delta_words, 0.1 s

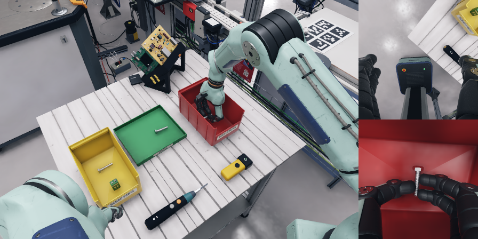R 107 830 672, -10 99 -7, -57 0 83, 3, tips 0 -16 159, 15 10 161, -15 9 161. L -169 581 96, 0 100 0, 18 0 98, 152, tips 0 92 177, 15 -91 178, -15 -91 178. Camera 1592, -1 79 62, 100 2 0

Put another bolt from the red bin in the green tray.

R up 1 close 3t500507495i500495497m500495497 L right 0
